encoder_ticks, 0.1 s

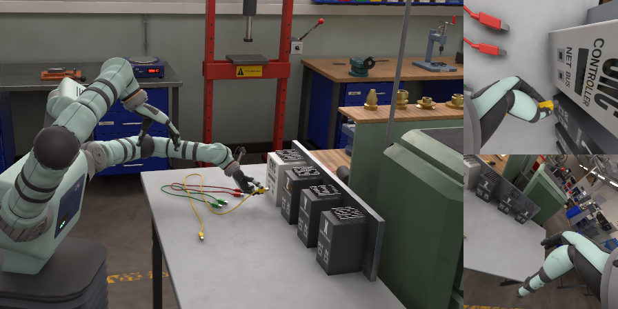R joints 153 60 -79 101 -112 120 -146, 400 -60 415, 0 0 -100, 100 0 0, 81, tips 13 -10 103, 18 89 104, 3 90 105. L joints 41 79 -27 77 119 -47 151, 654 462 73, 87 -49 -2, -4 -12 99, 2, tips 13 -30 104, 13 -50 105, 6 -38 53. Torso joints 174. Base. Camera 719 -1381 914, -9 93 -36, 99 11 4
3792,2730,1145,3193,771,3412,390,81,13,-10,103,18,89,104,3,90,105,2517,2947,1737,2923,3402,1512,3766,2,13,-30,104,13,-50,105,6,-38,53,174,0,0,2048

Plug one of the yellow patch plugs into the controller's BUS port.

3792,2730,1145,3193,771,3412,389,81,13,-10,103,18,89,104,3,90,105,2507,2939,1743,2879,3447,1500,3786,0,16,-52,94,18,-26,94,5,-37,53,174,0,0,2048
